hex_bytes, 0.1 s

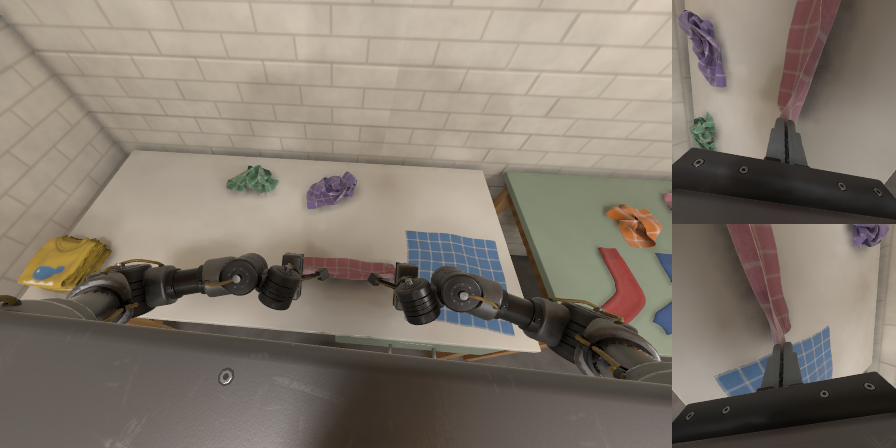R 178 691 262, 5 83 56, 8 -56 83, 2. L -107 691 288, 6 83 55, -8 55 -83, 2. Base. Head 6 57. Camera 1597, 0 84 54, 100 0 0

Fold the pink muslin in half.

7F97808097D5801806FFF7FC87F8138248017FDFFF800800800800800
